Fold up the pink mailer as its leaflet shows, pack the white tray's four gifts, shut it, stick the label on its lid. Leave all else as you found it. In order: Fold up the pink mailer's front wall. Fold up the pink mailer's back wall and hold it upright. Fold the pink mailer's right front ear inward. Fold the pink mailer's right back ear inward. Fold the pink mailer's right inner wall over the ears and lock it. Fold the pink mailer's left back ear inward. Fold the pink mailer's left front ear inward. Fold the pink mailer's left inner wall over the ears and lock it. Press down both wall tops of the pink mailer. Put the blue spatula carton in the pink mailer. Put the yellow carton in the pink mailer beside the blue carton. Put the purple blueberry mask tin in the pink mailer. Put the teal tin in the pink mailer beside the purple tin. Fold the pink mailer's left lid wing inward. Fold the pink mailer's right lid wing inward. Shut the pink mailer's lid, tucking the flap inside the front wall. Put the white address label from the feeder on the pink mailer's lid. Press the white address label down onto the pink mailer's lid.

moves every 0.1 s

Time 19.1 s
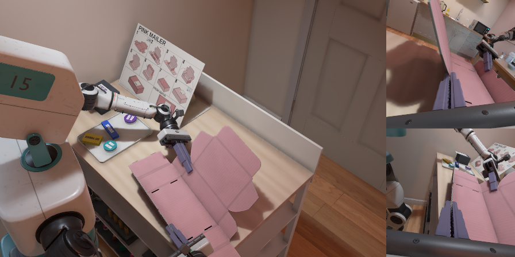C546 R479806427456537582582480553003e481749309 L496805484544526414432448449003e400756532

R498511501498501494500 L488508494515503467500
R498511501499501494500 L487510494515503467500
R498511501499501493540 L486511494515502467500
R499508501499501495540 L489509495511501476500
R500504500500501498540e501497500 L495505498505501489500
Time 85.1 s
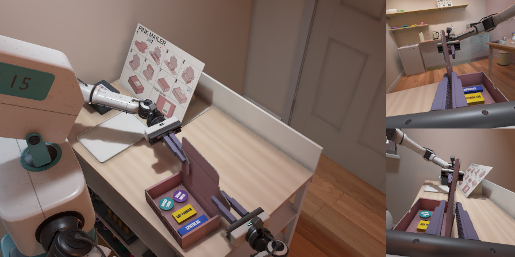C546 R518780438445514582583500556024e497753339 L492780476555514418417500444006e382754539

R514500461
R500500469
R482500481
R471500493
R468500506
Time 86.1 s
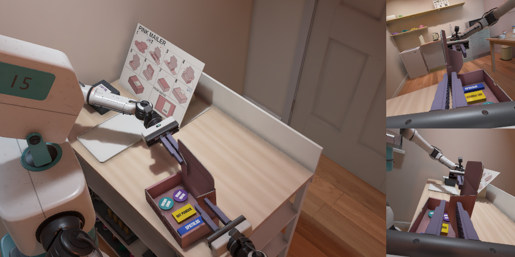C546 R503782433447513584582486555025e491753325 L489780474557514419418514445006e380754539

R483515490513499480500 L483505487514500480500
R485516491513499479500 L484507487514500479500
R486518492513500479500 L484509488513500480500
R488519492514500480500 L485511489513500480500
R491521491514499480500 L486512489513500480500e484512495
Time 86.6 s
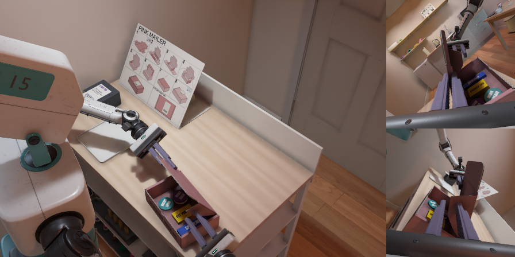C546 R496792428452511587569444545024e484756317 L481785468562512422431557454006e369760538

R498518487511499483500 L487514490513500480500e485513494
R507511481506500489500 L488515491513500480500e485516491
R512496475503500494500 L490513492510500484500e488514491
R512477472500500498500 L495507495505501492500e495507495
R511466478493504498521 L498502498501501498500
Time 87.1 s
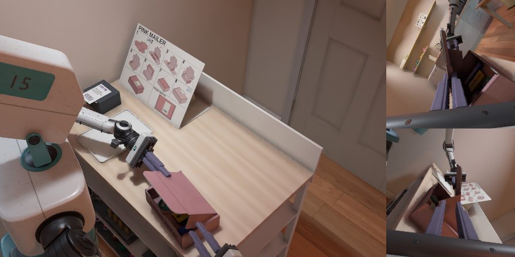C546 R500789416454512588560431541024e480754312 L476790465564509424449579466006e362765534

R509464490484509495500
R506468500477513493500
R505473505475515493500
R504477507475515493500
R502480509476514493500
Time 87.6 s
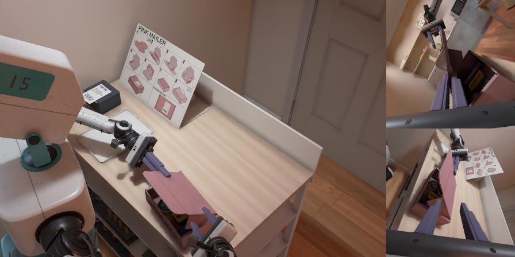C546 R503774417479554582563443553045e474733300 L476790465564509424449579466006e362765534

R501481511477514493500
R497485515478514493500
R491489521478514493500
R485493527478514494500e549504557
R479498534480514494500
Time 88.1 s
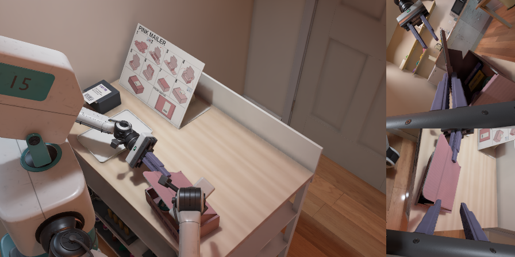C546 R497767429506584555570458557045e490735316 L476790465564509424449579466006e362765534

R473502539482513494500
R469504541483511494500
R467505541483510495500
R466505541483510495500e503467601
R470504536485509495500e491458583
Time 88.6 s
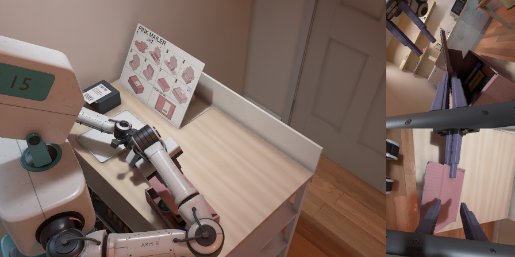C546 R481769450524595522578468554045e505725369 L476790465564509424449579466006e362766534

R482502520492505497500e490472545
hold
R499500499501500501500
hold
hold
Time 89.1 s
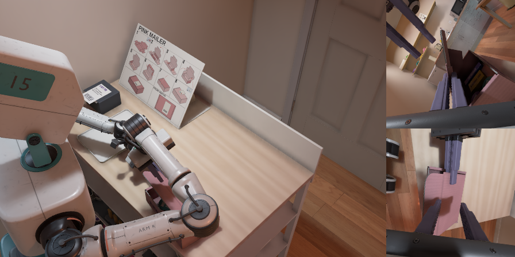C546 R478769453526595517579469553045e502717381 L476790465564509424449579466006e362766534

hold
R495508497
R490517494
R489521493
R491521494
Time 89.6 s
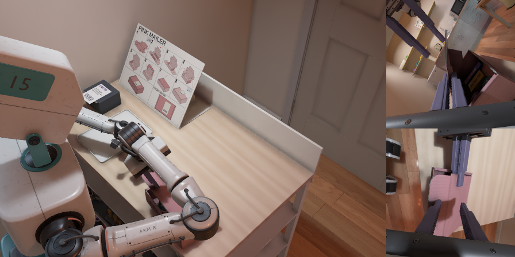C546 R474776451526595518579469553045e502720381 L476790465564509424449579467006e362766534

R494523495
R497526497
R502527501
R507525504
R512521507
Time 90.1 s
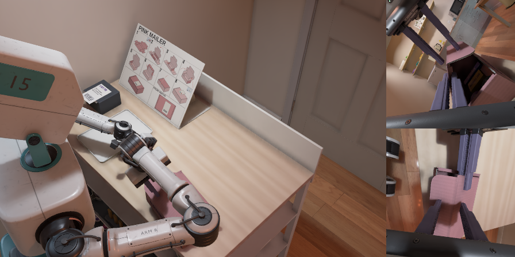C546 R475787452526595518579469553045e503727380 L476791465564509424449580467006e362766534

R514516508
R503502501
R491487493499500501500
R490475493498500503500
R496471497497500505500 L499501499500500500540
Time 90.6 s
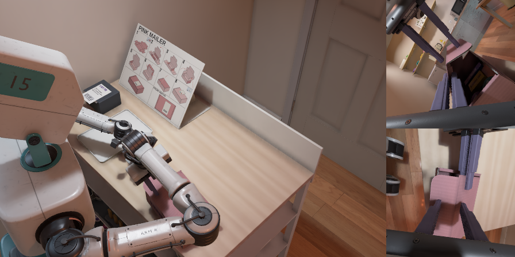C546 R474782451522596515580473554045e503726380 L476790465564509424449579466006e362765534

R499481500 L500501500500500500540
R500493500499500501500 L500501500500500499540
L500501500500500499540
L500501500500500499540
L500500500499500500540
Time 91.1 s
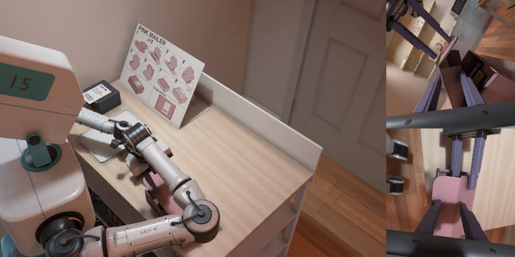C546 R474779451520597514580476554045e503723380 L476790465565509424449579466046e362766534

L500500500499500500536
hold
hold
hold
hold
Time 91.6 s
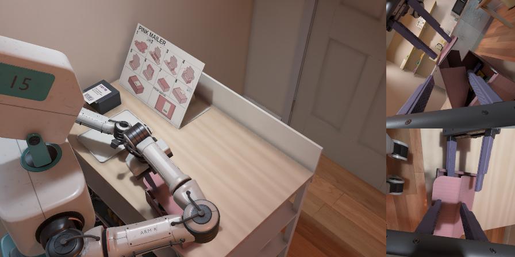C546 R474779451520597514580476554045e503723380 L476790465565508424449579465080e362766534

hold
L498499502
L489498513
L480497526
L478499534500500503500e476486503
L485501536499500507500
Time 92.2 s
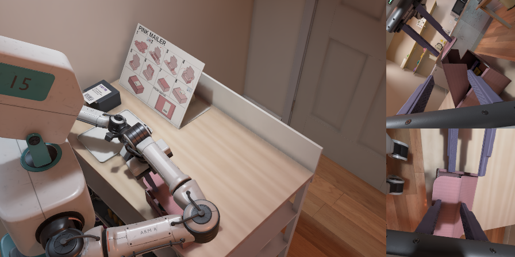C546 R473779451520597514580476554045e503723380 L469789475565509424448578465080e354762535

L508507533498498516500
L531512531496497524500
L542515529496496528500
L543517526496496529500
L544517523496496530500
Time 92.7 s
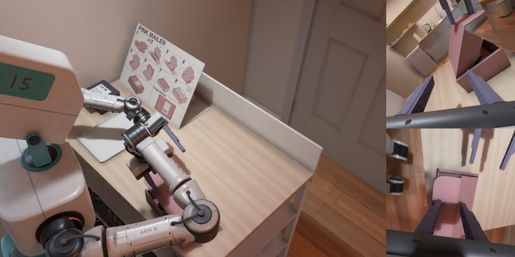C546 R473779451520597514580476554045e503723380 L483796491559531426423547458080e370757539

L545518517496495530500
L543519502498494526500
L540520485499494521500e552490487
L535519471500494515500e543494485
L530518463501495510500
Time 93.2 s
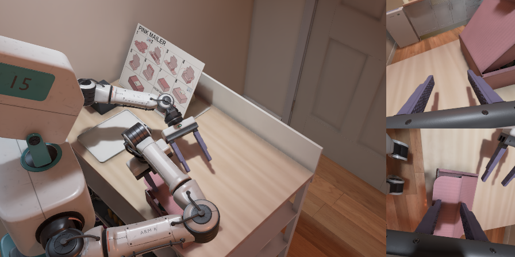C546 R474779451520597514580476554045e503723380 L506805489547551428414508449080e401753533

L527518459502495508500
L525516461502495508500
L516510475501497505500
hold
hold
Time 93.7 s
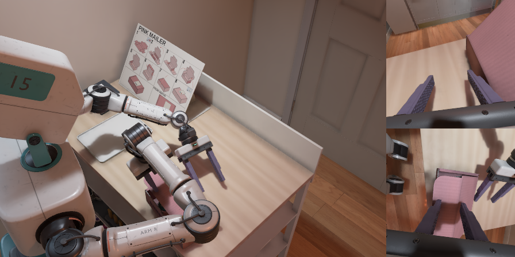C546 R474779451520597514580476554045e503723380 L516812473545558432417500444080e413753525

hold
hold
hold
R503499501499499501500 L496501498500499500500
R505500502499498502500 L492502497500498500500
